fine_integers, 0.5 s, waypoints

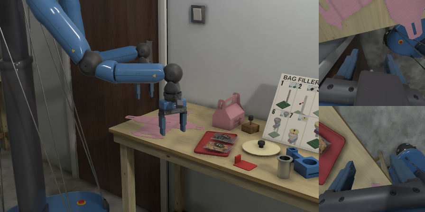R 612 -275 92, 0 0 -100, -85 -53 0, 76. L 428 212 79, 0 0 -100, -84 -53 0, 60. Base. Camera 750 -1811 702, -12 94 -32, 99 12 -1
61194,-27483,9204,27461,-15207,27,7600,42812,21170,7894,-27517,15148,-8,6000,0,0,0

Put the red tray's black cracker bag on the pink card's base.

61255,-27497,9143,27462,-15209,14,7600,42867,21203,7893,-27515,15148,11,6000,3681,-14488,2706
